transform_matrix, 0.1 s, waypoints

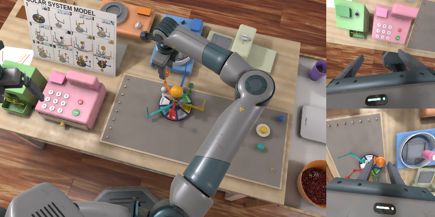R 652 -259 173, 0 1 -100, 85 -53 0, 51. L 493 247 304, 0 0 -100, 0 -100 0, 128. Base. Camera 83 -232 1177, 37 -1 -93, -4 -100 -1
right matrix: 0.534 0.845 0.000 0.652 0.845 -0.534 0.005 -0.259 0.004 -0.003 -1.000 0.173; gripper: 0.051
left matrix: 1.000 0.000 -0.001 0.493 0.000 -1.000 0.002 0.247 -0.001 -0.002 -1.000 0.304; gripper: 0.128
base: 0.000 0.000 0.000

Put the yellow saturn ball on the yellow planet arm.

right matrix: 0.533 0.846 0.002 0.649 0.846 -0.533 0.005 -0.263 0.005 -0.001 -1.000 0.201
left matrix: 1.000 0.000 0.000 0.493 0.000 -1.000 0.002 0.248 0.000 -0.002 -1.000 0.304
base: -0.001 0.000 -0.001
